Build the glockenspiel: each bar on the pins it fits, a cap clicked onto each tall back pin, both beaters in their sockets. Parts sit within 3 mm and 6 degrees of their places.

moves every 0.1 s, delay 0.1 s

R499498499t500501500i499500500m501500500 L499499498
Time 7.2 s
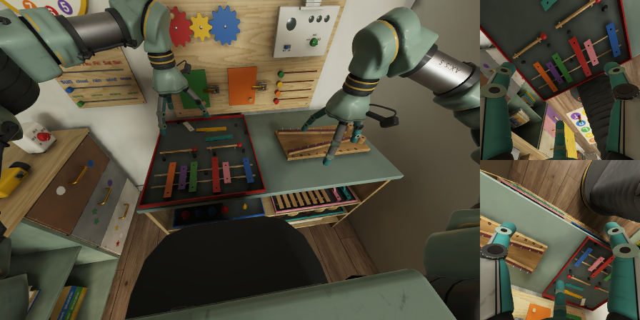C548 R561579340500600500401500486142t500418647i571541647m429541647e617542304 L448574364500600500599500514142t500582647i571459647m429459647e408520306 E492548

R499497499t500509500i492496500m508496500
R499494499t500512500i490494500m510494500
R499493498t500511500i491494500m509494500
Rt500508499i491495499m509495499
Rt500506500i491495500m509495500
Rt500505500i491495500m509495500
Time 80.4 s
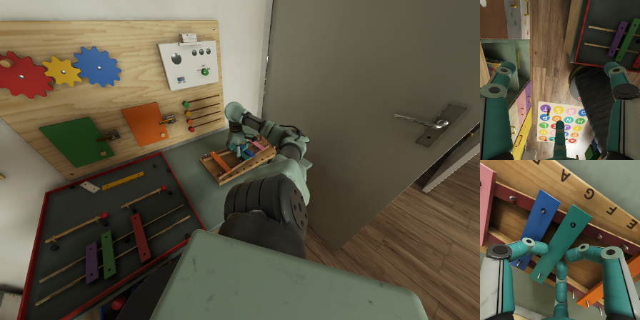C541 R495634415507600506420510441024t500471634i512510629m487510630e542583364 L356576238500600500526500597142t500582647i571459647m429459647e393522178 E425541

hold
hold
R501496499i499496499m501497499
R501494499t500505496i503499500m497499500
Rt500501498i510502502m491502502
Rt500499499i513505503m487504503
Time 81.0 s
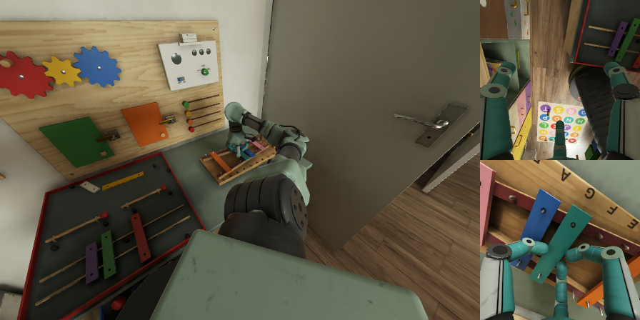C541 R495634415507600506420510441027t500472633i514511630m485511630e542582364 L356576238500600500526500597142t500582647i571459647m429459647e393522178 E425541

Rt500498500i513504503m487504503
Rt500498500m492504502
Ri504501501m497502501
Ri501501500
R501492498
R501482498
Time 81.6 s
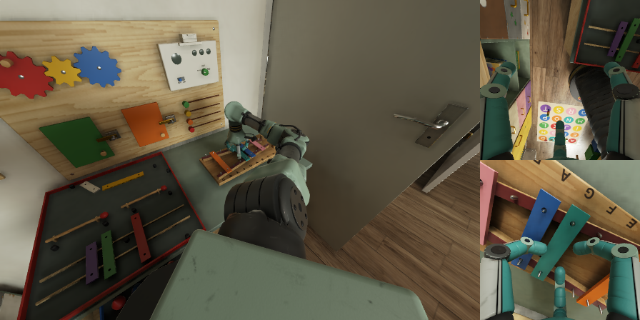C541 R495633415507600506420510441045t500470632i526515633m474515633e542582364 L356576238500600500526500597142t500582647i571459647m429459647e393522178 E425541

R500472498
R500467499
R500471499
R501481499
hold
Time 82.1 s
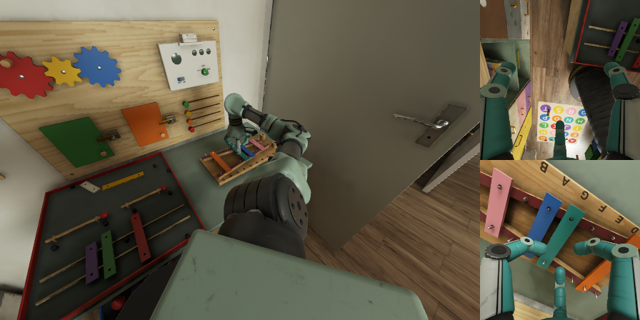C541 R494623415507600507420510441045t500470632i526515632m474515633e542577365 L356576238500600500526500597142t500582647i571459647m429459647e393522179 E425541

hold
hold
hold
Rt500494506i505503506m495503505
Rt500483512i519511514m481511513
Rt500464515i530517515m470518515
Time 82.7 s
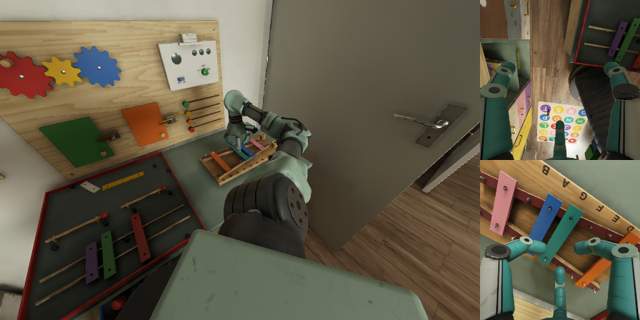C541 R495622415507600506420510441057t500464638i532519639m469518638e542577365 L356576238500600500526500597142t500582647i571459647m429459647e393522178 E425541

Rt500459509i535520509m465521509
Rt500466502
Rt500480498i518510498m483510498
hold
hold
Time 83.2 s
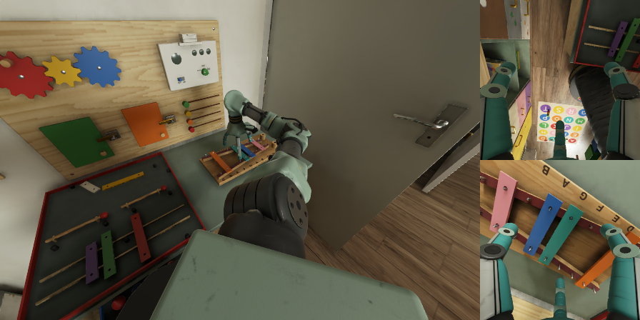C541 R495622415507600506420510441142t500418647i570540647m431540647e542577365 L356576238500600500526500597142t500582647i571459647m429459647e393522178 E425541

hold
Rm499500500
R500497498t500506500i496498500m504497500
R496492493499500501500t500513500i489494500m510494500
R491486486497500503500t500513500m510494500
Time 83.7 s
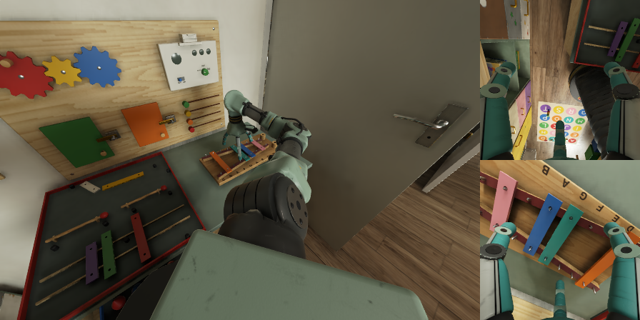C541 R494622415507600506420509441137t500423647i567539647m434538647e542576365 L356576238500600500526500597142t500582647i571459647m429459647e393522178 E425541

R479486472494499507500t500510500i490494500m509494500
R469491459491499510500t500506500i490494500m509494500
R461496449489499512500t500505500i490494500m510494500
R458498445488499513500t500505500i490494500m510495500
R458498444488498514500t500506500i490494500m510495500
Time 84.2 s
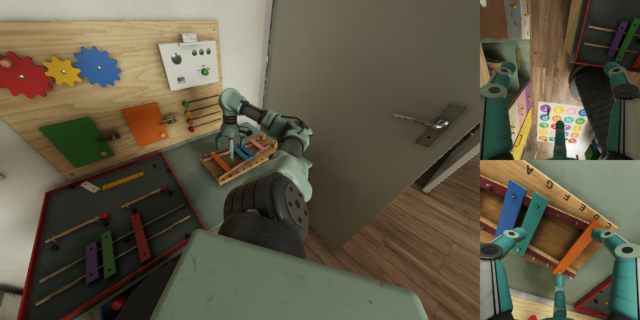C541 R482619399494600495420492440105t500436647i551529647m449529647e543575365 L356576238500600500526500597142t500582647i571459647m429459647e393522178 E425541

R458498444488498514500t500507500i490494500m510495500e498511498
R458499443488498514500t500508500i490494500m510494500
R458499444488499514500t500509500i490494500m510494500
R458499444488499514500t500509500i490494500m510494500
R457498444488499514500t500509500i495498500m509495500
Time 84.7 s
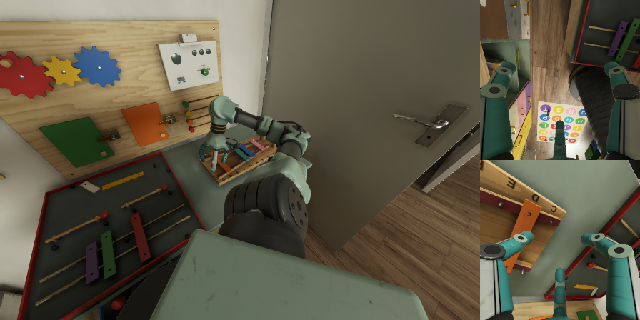C541 R464619376476595479425468442076t500448647i537521647m463522647e542580365 L356576238500600500526500597142t500582647i571459647m429459647e393522179 E425541

R457498444488498514500t500509500i495498500m505497500
R457499444488498513500t500512500i496498500m503498500
R457499445490498511500t500501500i498499500m502499500e483512503
R459499446493499509500t500503499i493495498m507496498
R466498456497499505500t500504500i499499500m501499500
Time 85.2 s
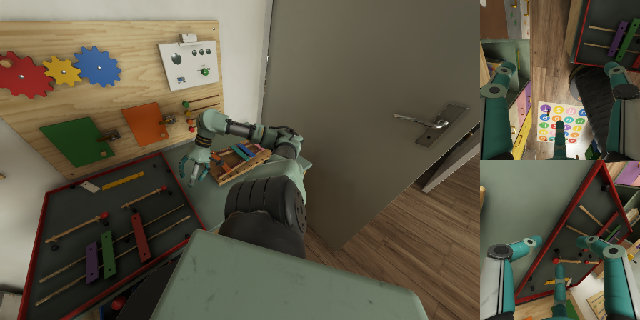C541 R445619353462585464434448446060t500457647i531518647m469518647e536584366 L356576238500600500526500597142t500582647i571459647m429459647e393522179 E425541

R475498468500499501500t500504499i497498499m503498499
R483498478502499499500t500507499i494497498m506497498e481475513
R486498482503499498500t500501500i501500500m499501500e483468514
R488498482503500498500t500502501i503502501m497502501e481466513
R487498482503500497500t500500501e477469512
